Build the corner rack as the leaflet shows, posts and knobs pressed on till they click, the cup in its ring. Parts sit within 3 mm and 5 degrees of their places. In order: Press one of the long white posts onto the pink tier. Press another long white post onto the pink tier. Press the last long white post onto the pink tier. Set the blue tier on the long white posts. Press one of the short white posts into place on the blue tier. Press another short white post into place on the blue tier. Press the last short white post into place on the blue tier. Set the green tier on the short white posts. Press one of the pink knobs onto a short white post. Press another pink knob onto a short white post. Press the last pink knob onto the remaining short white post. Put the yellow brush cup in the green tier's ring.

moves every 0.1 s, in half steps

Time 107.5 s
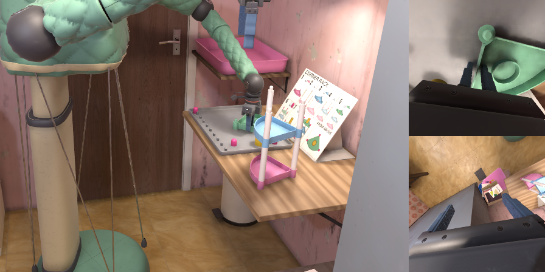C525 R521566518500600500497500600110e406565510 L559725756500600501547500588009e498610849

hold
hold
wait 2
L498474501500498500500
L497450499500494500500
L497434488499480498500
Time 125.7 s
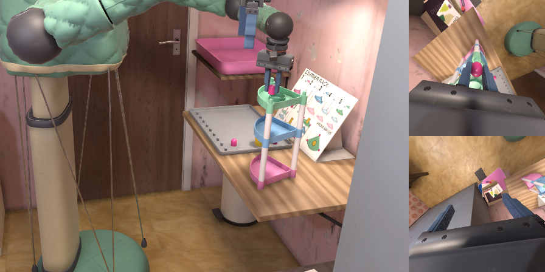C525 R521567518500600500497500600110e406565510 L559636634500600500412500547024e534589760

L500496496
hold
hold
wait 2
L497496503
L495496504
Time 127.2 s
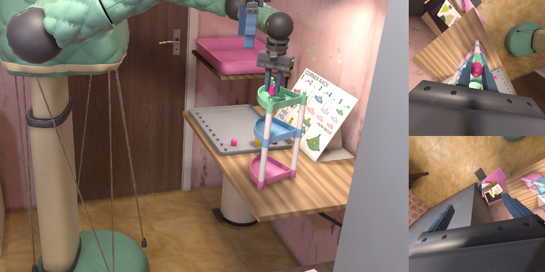C525 R521567518500600500497500600110e406565510 L559637634501600500412501547024e534589759

L497522503
L497522503
L497520503
L497518503
L496518502
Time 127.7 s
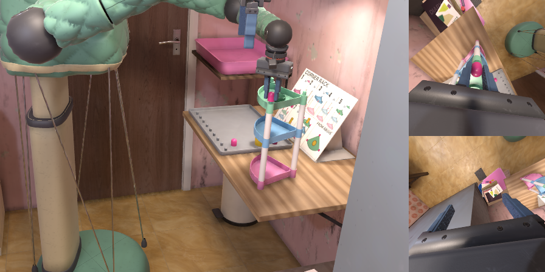C525 R521567518500600500497500600110e406565510 L559643634501600500412500547024e533592759

L496518502
L496518502
L497522503
L499524503
hold
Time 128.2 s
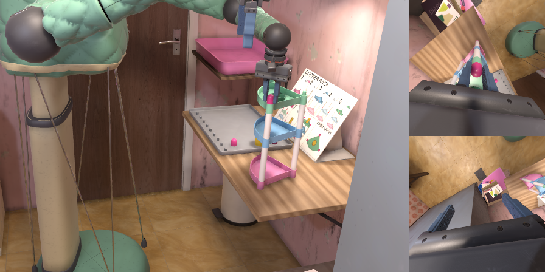C525 R520566518500600500497500600110e406565510 L559645634501600500412501547024e533593758

hold
hold
hold
hold
hold
L497504503
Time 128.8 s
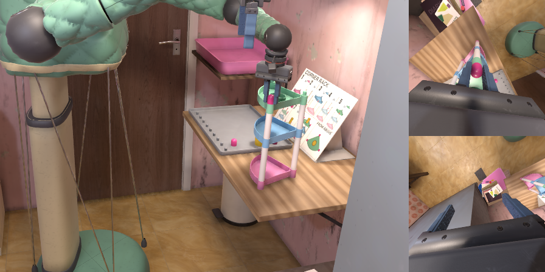C525 R521566518500600500497500600110e407565510 L559646633501600500412500547024e533593758

L497496503500500500514
L497494503
hold
hold
L495488504
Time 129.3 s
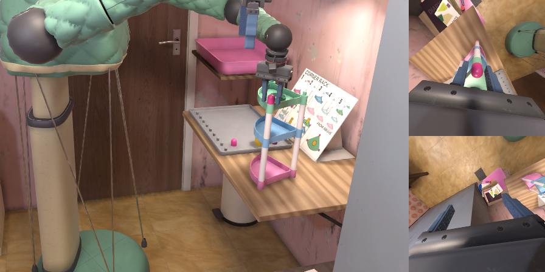C525 R521567518500600500497500600110e406565510 L559645634500600500412500547038e533593759

L498470505e498498486
L502454510500502500500
L514458533500506500500
L530470561500512500500
L542484586500516500500
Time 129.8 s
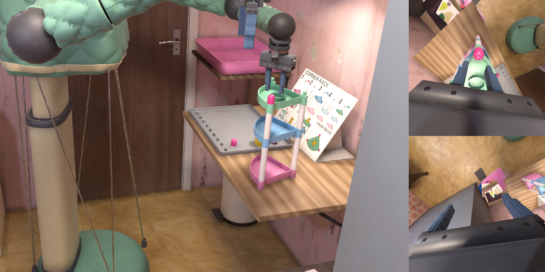C525 R521567518500600500497500600110e406565510 L563637642501600500414500552038e534589764

L548488599500518500500
L548494606500518500500
L547500604500520500500
L544508605500520500500
L540516602501518502500
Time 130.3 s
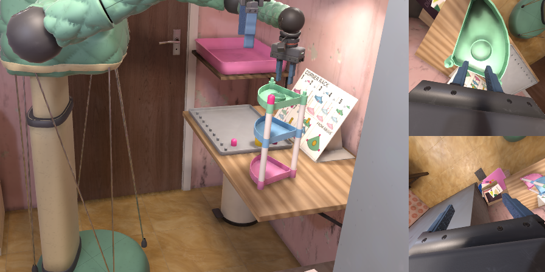C525 R521566518500600500497500600110e406565510 L575638668501600500424501565038e533587786

L540524602501518502500
L540532602500520500500
L536540602500520500500e483524557
L531548602500518500500
L526556595500518500500
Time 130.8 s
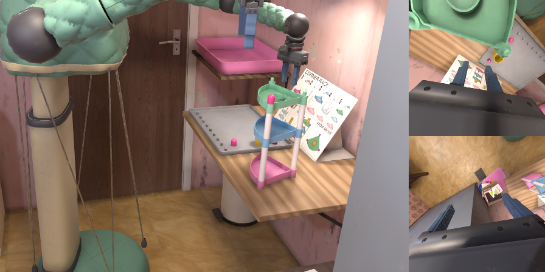C525 R521566518500600500497500600110e406565510 L585649694500600500437500577038e528590806

L524562590500518500500
L518568581500518500500
L515576578500520500500
L508586572500520500500
L504590568501518497500
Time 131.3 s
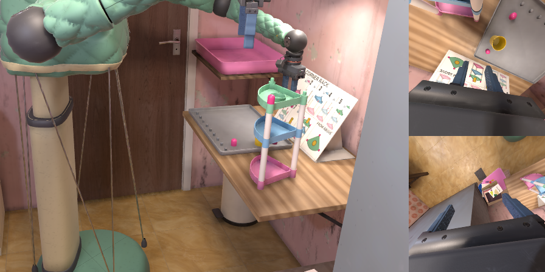C525 R521566518500600500497500600110e406565510 L589669714499600500451500587038e521597819

L499596561499518498500
L495596552500518500500
L492602544500518500500
L489602537500518500500
L484604530500518500500
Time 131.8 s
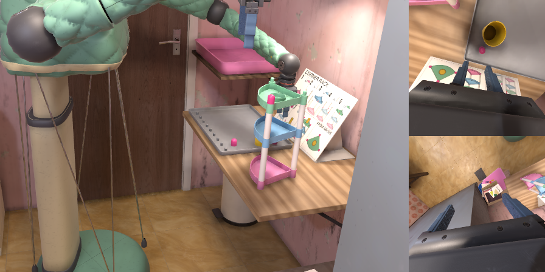C525 R521566518500600500497500600110e406565510 L588695725499600500466500594038e515607825

L486592523499514498500
L485582515499508498500
L488568512
L490550506
L493534503
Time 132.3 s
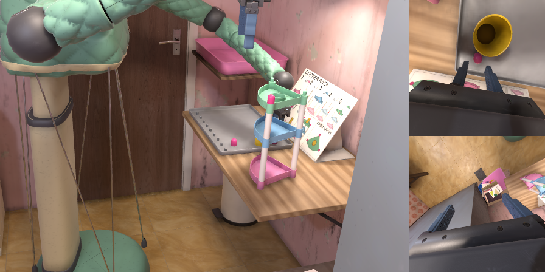C525 R521566518500600500497500600110e406565510 L585714728500600500470500596038e512616824

L494518502
hold
hold
hold
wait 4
L496518502500502500500
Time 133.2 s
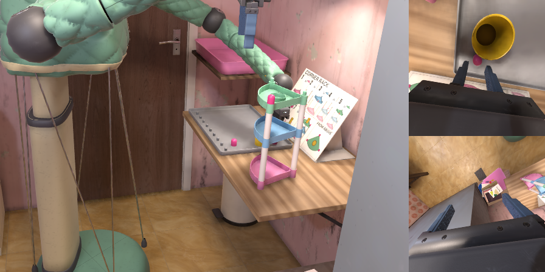C525 R521566518500600500497500600110e406565510 L585716728500600500470500596038e512617824

L494538502
L492546501
L496538502
L497528503
L499518503
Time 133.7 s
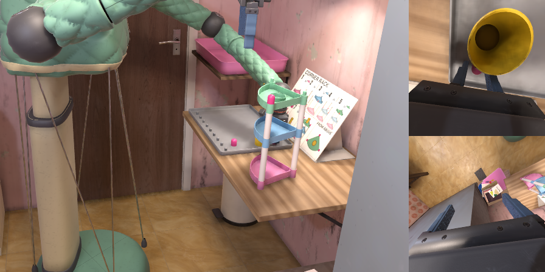C525 R521567518500600500497500600110e406565510 L584725728500600500471500596038e511622821

L499508503
hold
hold
L498496501500500500462
hold
hold
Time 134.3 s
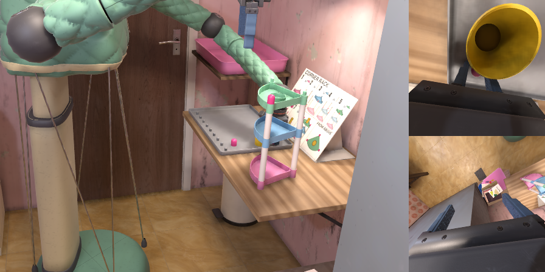C525 R521566518500600500497500600110e406565510 L584727728500600500471500596024e511623820

hold
hold
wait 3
L497474503
L496448502
L494418496
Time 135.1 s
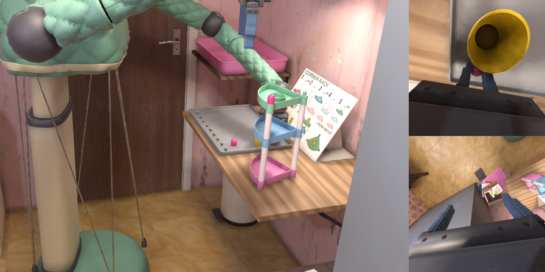C525 R521567518500600500497500600110e406565510 L584722728500600500471500596024e511620822

L489402489
L486390482
L486388478
L489392472
L491394469
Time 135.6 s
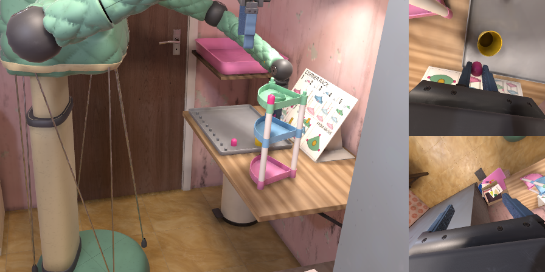C525 R521566518500600500497500600110e406565510 L582696723500600500471500596024e514609826

L495392461
L494398459
L495396452
L496398450
L500402442
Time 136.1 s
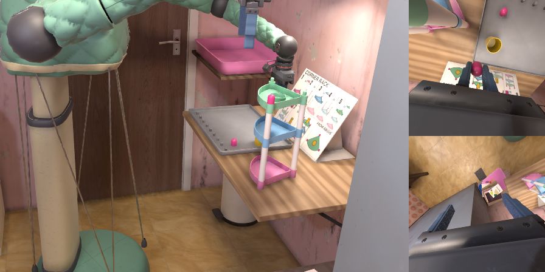C525 R521567518500600500497500600110e406565510 L581670711500600500471500596024e520598822

L503408438500498500500
L505412433
L506416426
L509424423
L513428417
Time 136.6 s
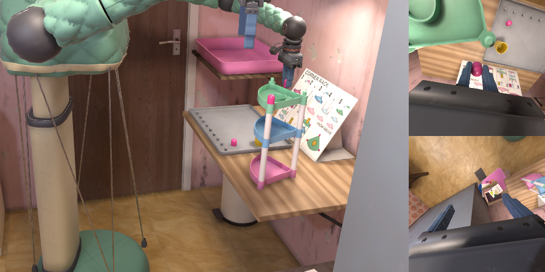C525 R521567518500600500497500600110e406565510 L583648693500600500470500596024e528588808

L515438411
L517446406
L519458410
L520466414
L518480423
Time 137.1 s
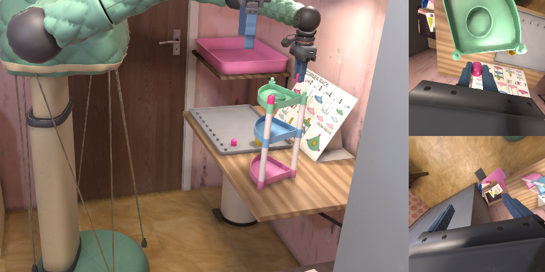C525 R521567518500600500497500600110e406565510 L589636669499600500470500596024e534582785

L516490439
L512498456
L507502471
L504502488
hold
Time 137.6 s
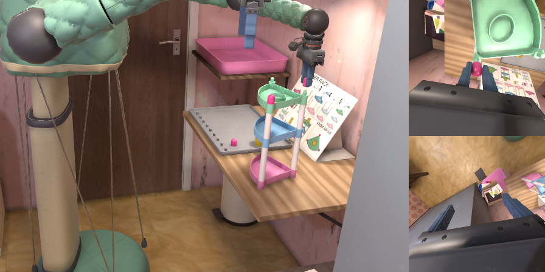C525 R521567518500600500497500600110e406565510 L592636658500600500470500596024e535581773

hold
hold
hold
hold
hold
L496506502
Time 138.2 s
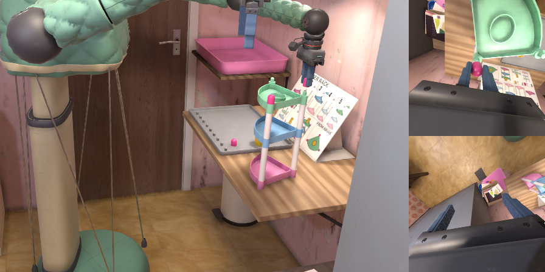C525 R521567518500600500497500600110e406565510 L592636658500600500470500596024e535581773

L495516504
L495522504
L497520503
L496520502
L496520502
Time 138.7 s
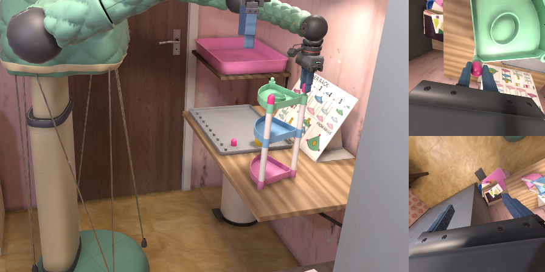C525 R521566518500600500497500600110e406565510 L592642658500600500470500596024e535584773

L497520503
L497518503
L497516503
L497522503
L497524503
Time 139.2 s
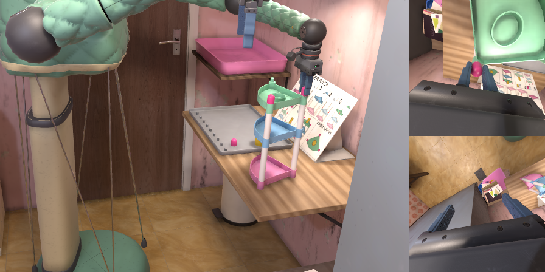C525 R520566518500600500497500600110e406565510 L592645658500600500470500595024e535585773

hold
hold
hold
hold
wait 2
L497506503
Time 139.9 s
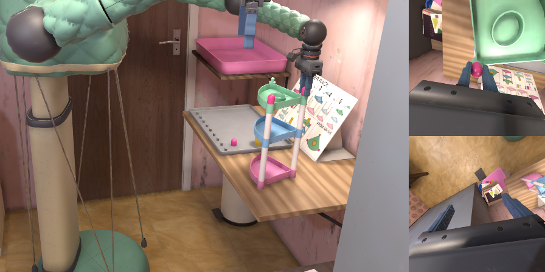C525 R521567518500600500497500600110e407565510 L592645658500600500470500595024e535586772

L497496503500500500514
L497494503
hold
hold
L495488504
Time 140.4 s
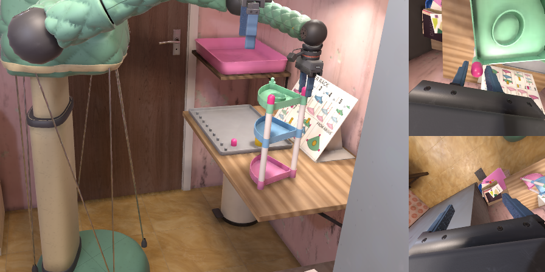C525 R521567518500600500497500600110e406565510 L592645658500600500470500595038e535585773

L495464504
L494442511e503486486
L491440541
L483462574
L478484602
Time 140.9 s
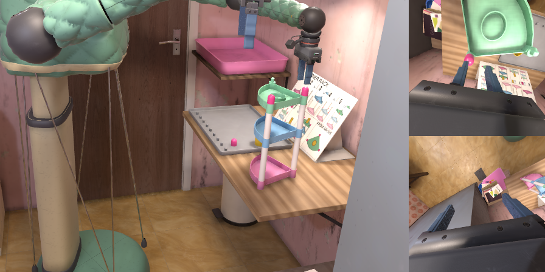C525 R521567518500600500497500600110e406565510 L591635666500600500470500595038e535581781

L469506613
L465528614
L460540607
L457552600
L456558592
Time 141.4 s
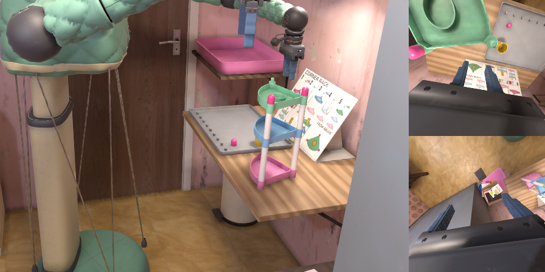C525 R521566519500600500497500600110e406565510 L582643693501600500470500596038e528586809

L453568585
L449574580
L446580572
L443584567
L443588556
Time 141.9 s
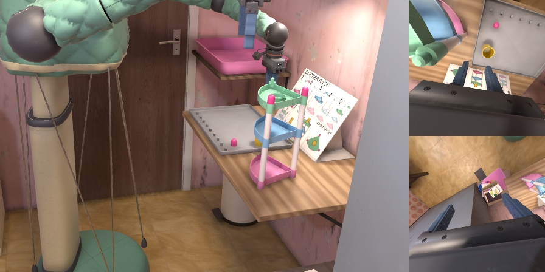C525 R521566518500600500497500600110e406565510 L569662712500600500470500595038e518595828

L442592548
L443594539
L439600532
L440600523
L441600514
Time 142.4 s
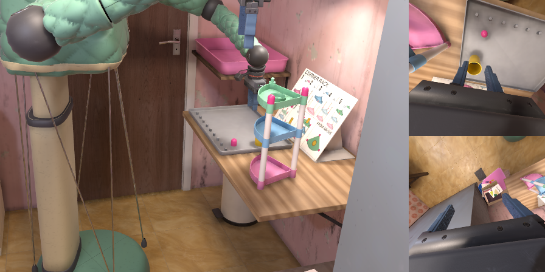C525 R521566518500600500497500600110e406565510 L554688721500600500470500596038e508607837

L442598507
L444594501
L453580496
L462568492
L473550492
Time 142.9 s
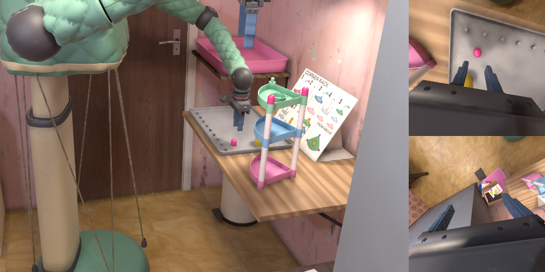C525 R521566518500600500497500600110e406565510 L542710720500600500470500596038e503619836

L482534494
L488516498
hold
hold
hold
hold
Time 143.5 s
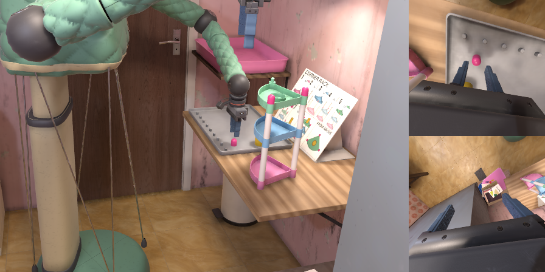C525 R521566518500600500497500600110e406565510 L539715720500600500470500595038e502622835

hold
L500498500
hold
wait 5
L498518501
L496538502
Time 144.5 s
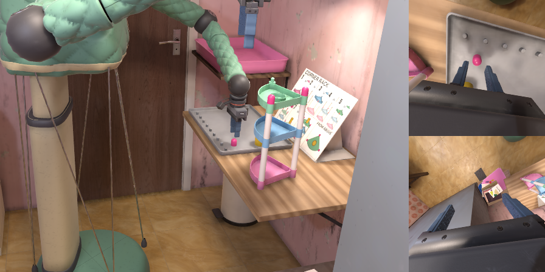C525 R521566518500600500497500600110e406565510 L540717719500600500470500595038e503623834

L496546502
L499538503
L496530502
L497520503
hold
